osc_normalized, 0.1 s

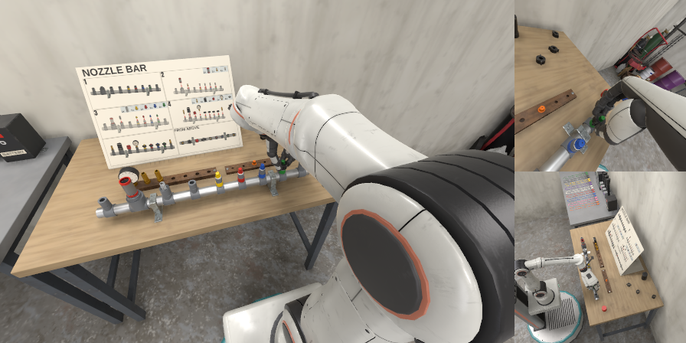R 524 -99 109, 1 -1 -100, 36 -93 2, 18, tips 11 48 175, 34 83 177, 12 92 179, -15 61 79, -31 59 72. Base. Camera 20 133 597, 69 -20 -70, -28 -96 0

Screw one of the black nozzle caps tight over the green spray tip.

[0.000, 0.000, 0.000, 0.000, 0.000, 0.000, 0.93, -0.074, -0.138, 0.060, 0.012, 0.053, 0.022, 0.010, 0.090, 0.040, 0.000, 0.000, 0.000, 0.000, 0.000, 0.000, 0.000, 0.000, 0.000]
